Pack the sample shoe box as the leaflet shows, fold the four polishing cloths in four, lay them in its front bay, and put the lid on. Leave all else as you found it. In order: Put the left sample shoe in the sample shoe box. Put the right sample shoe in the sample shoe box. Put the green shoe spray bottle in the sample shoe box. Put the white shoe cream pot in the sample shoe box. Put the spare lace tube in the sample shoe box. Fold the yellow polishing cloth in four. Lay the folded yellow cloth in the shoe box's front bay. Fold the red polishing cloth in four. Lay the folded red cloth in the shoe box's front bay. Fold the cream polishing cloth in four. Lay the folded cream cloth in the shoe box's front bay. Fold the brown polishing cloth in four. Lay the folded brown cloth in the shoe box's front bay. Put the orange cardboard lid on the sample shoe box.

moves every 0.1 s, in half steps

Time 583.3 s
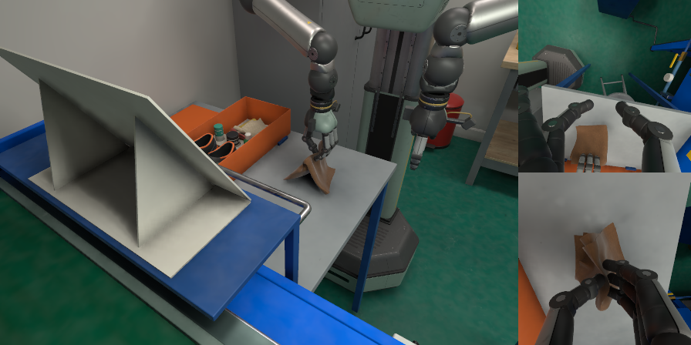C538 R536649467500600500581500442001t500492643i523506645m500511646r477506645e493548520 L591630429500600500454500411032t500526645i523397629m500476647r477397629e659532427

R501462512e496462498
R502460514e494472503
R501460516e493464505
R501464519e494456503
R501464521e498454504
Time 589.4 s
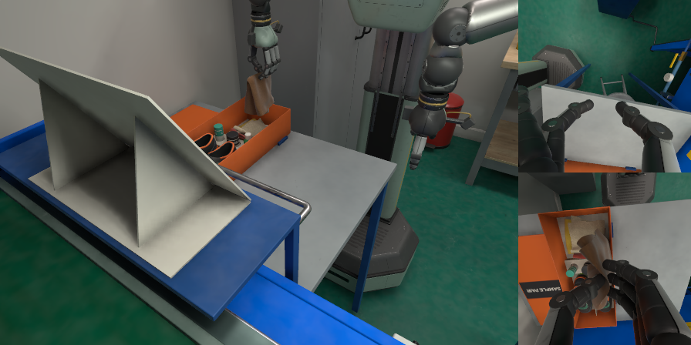C538 R495607519500600500581500442001t500492643i523506645m500511646r477506645e470512584 L591630429500600500454500411032t500526645i523397629m500476647r477397629e659532427

R476502533503500504500
R479506532503500504500
R479512532504500505500e498504521
R479520532504500505500
R480524530503500506500
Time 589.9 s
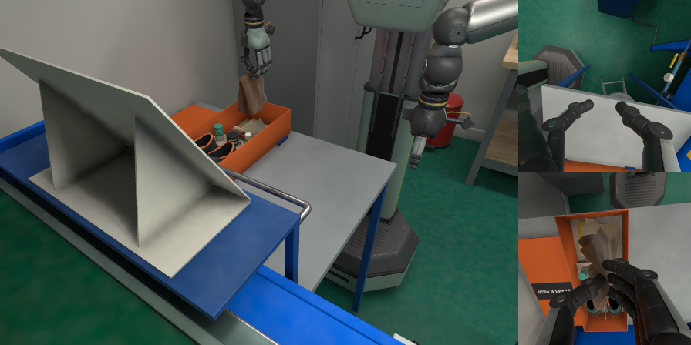C538 R489611528496600503581505442001t500492643i523506645m500511646r477506645e469515591 L591630429500600500454500411032t500526645i523397629m500476647r477397629e659532427

R482528531503500506500
R482530531503500506500
R481530528
R481530528503500504500
R479530527505500507500
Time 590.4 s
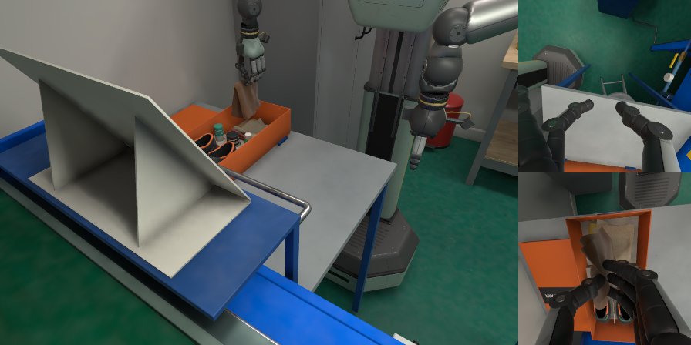C538 R483619536492599506581510443001t500492643i523506645m500511646r477506645e469521596 L591630429500600500454500411032t500526645i523397629m500476647r477397629e659532427

R478528525504500509500
R479528523505500507500
R479528523507500508500
R480530521506500510500
R484532519506500510500
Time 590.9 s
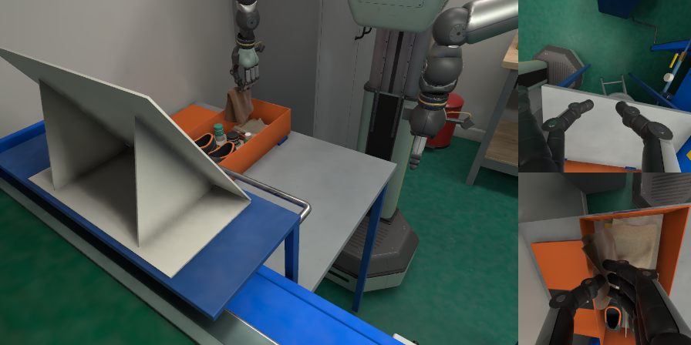C538 R476628542484598512580520443001t500492643i523506645m500511646r477506645e468524596 L591630429500600500454500411032t500526645i523397629m500476647r477397629e659532427

R486536513508500511500
R491538509507500513500
R502538501507500513500
R514536491506500510500
R524528483
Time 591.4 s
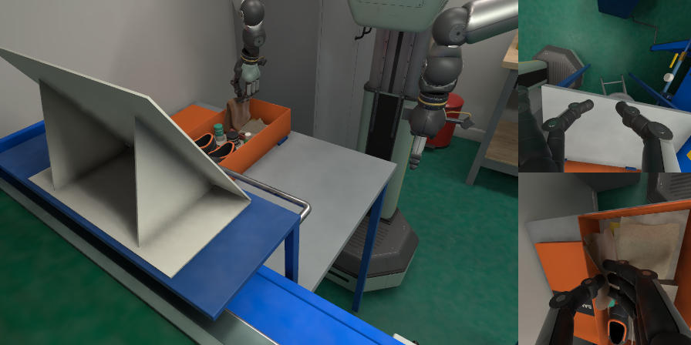C538 R476638542475595518578531445001t500492643i523506645m500511646r477506645e467527583 L591630429500600500454500411032t500526645i523397629m500476647r477397629e659532427

R533522481
R533520481498500499500
R532522483496500495500
R527524483495500493500
R523522487495500493500
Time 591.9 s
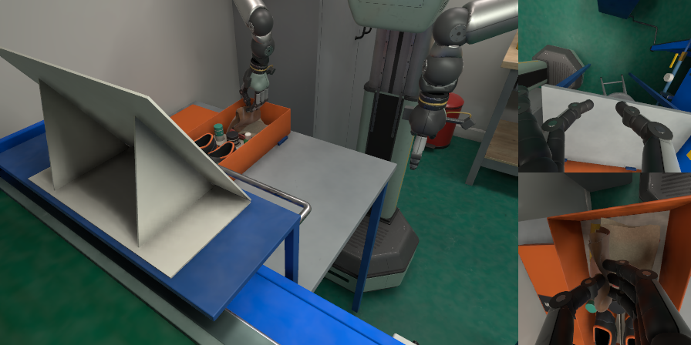C538 R484645536478596516579527444001t500492643i523506645m500511646r477506645e467531574 L591630429500600500454500411032t500526645i523397629m500476647r477397629e659532427

R516518490
R511512492497500496500
R508506497e501500494
R504500502e501494494
Re501496494
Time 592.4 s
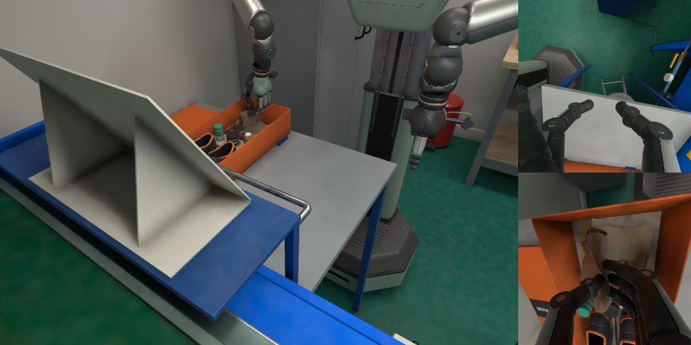C538 R486647535480597514579525444001t500492643i523506645m500511646r477506645e467532572 L591630429500600500454500411032t500526645i523397629m500476647r477397629e659532427

hold
hold
hold
R504502500498500499500
R508506497496500498500
R512510495497500496500
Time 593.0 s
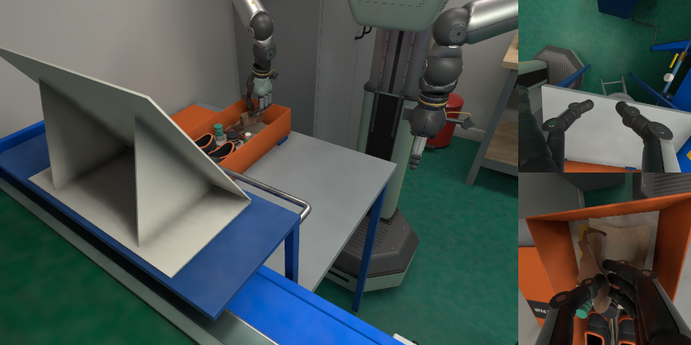C538 R487649534481597513579523444001t500492643i523506645m500511646r477506645e467532572 L591630429500600500454500411032t500526645i523397629m500476647r477397629e659532427

R513512493497500494500e498522508
R515516492495500493500e496530512
R514520494495500493500e497526510
R515520492495500493500e500524509
R513520493493500492500e500524513 Le494502499
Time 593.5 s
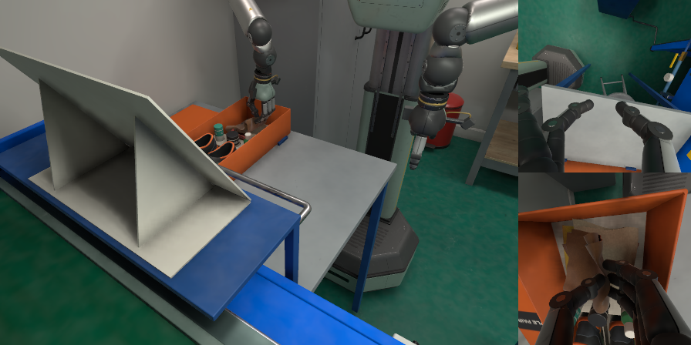C538 R491654532488599509581515443001t500492643i523506645m500511646r477506645e466539575 L591630429500600500454500411032t500526645i523397629m500476647r477397629e659532427

R512520495492500489500e500526525
R512520495490500488500e501524528
R509520496490500488500e500516525
R506518497492500489500e501512521
R506516501493500492500 L502500501
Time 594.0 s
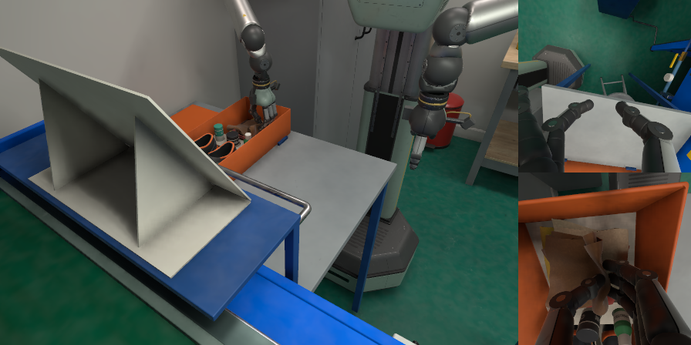C538 R493660530498600502581502442001t500492643i523506645m500511646r477506645e466544582 L591630429500600500454500411032t500526645i523397629m500476647r477397629e659532427

R505508498494500495500
R503504499
hold
R502498501
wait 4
R504498500
